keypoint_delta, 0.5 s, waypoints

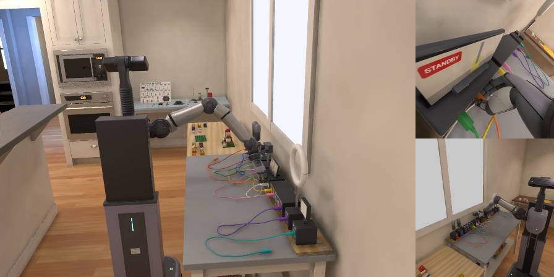R 266 726 1603, 19 96 20, 17 17 -97, 8, tips 11 31 104, 17 52 105, 3 51 105, -11 46 102. Base. Camera 1582, -1 29 96, 100 4 0

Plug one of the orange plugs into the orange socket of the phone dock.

R512500504503501494500498509t505524489i500484494m501492497r501499499 B501500500
